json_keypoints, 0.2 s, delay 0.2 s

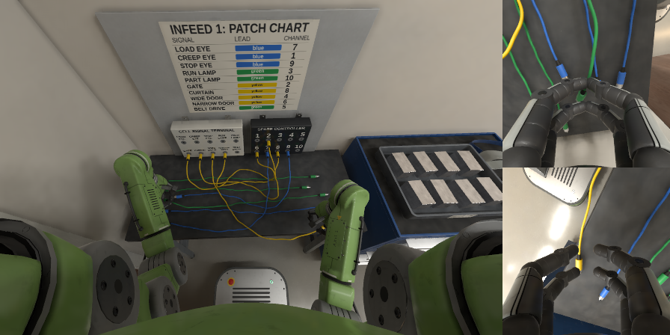R 317 -260 61, 0 2 -100, 86 50 1, 19, tips 19 -17 146, 18 18 147, -18 18 146, -18 -17 147. L 409 344 73, -1 -1 -100, -98 18 1, 0, tips 19 5 144, 18 -5 144, -18 -5 142, -18 4 142. Base. Head 0 57. Camera 107 1 793, 54 0 -84, 0 -100 0
{"right": {"points": [317.3, -263.1, 180.8, 300.0, -270.2, 60.7, 333.6, -250.7, 61.0], "thumb": [18.8, -17.3, 146.3], "index": [18.4, 17.6, 146.6], "middle": [-18.4, 17.6, 146.5], "ring": [-18.4, -17.4, 146.7]}, "left": {"points": [410.2, 344.7, 193.2, 399.2, 345.9, 73.3, 418.9, 342.3, 73.2], "thumb": [18.7, 5.5, 143.8], "index": [18.4, -4.6, 143.7], "middle": [-18.4, -5.2, 142.0], "ring": [-18.4, 4.2, 142.5]}, "base": [0.0, 0.0, 0.000], "head": [0.000, 1.000]}

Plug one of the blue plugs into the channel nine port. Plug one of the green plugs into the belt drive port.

{"right": {"points": [314.5, -263.2, 181.6, 297.6, -270.4, 61.4, 331.3, -250.7, 61.8], "thumb": [18.8, -18.0, 146.2], "index": [18.4, 18.4, 146.0], "middle": [-18.4, 17.5, 146.5], "ring": [-18.4, -18.1, 146.5]}, "left": {"points": [407.4, 344.7, 194.5, 396.8, 345.8, 74.5, 416.5, 342.3, 74.4], "thumb": [18.0, -17.6, 128.9], "index": [18.4, 28.0, 120.2], "middle": [-18.4, 25.3, 121.4], "ring": [-18.4, -26.8, 120.5]}, "base": [-0.8, 0.0, 0.000]}
